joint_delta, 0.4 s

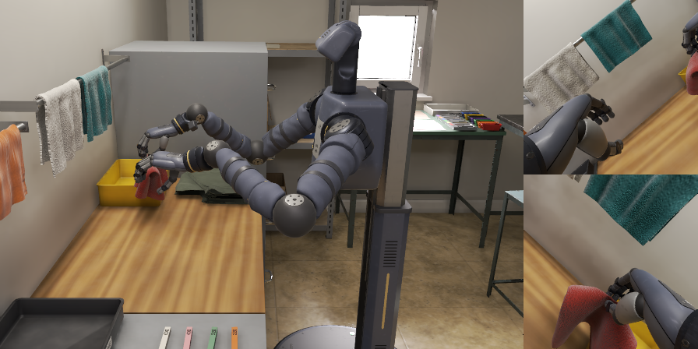R joints 46 23 -27 101 25 -73 21, 669 -147 205, 36 9 -93, 91 21 37, 3, tips 15 45 121, 20 62 126, 3 63 126, -13 58 123, -28 57 109. L joints 58 59 -57 123 24 -53 58, 597 191 242, 55 -14 -83, -80 20 -56, 44, tips 15 -17 124, 21 -76 125, 4 -77 126, -13 -77 122, -28 -79 109. Torso joints 669. Base. Camera 330 1514 731, -2 -94 -33, -100 2 1

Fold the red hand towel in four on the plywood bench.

R508546536514537430503497t505524488i500480492m501488495r501498498l500500500 L500500500500500500500499t500500500i500500500m500500500r500500500l500500500 B500500500
